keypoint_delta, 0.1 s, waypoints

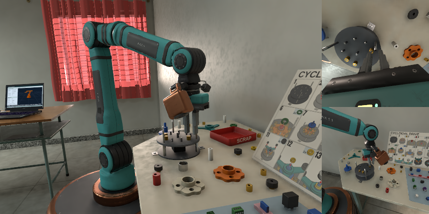R 89 194 658, 0 100 0, 80 0 -60, 20. Camera 282, -1 17 99, 100 6 0

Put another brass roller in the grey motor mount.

R553499444506499523494499479
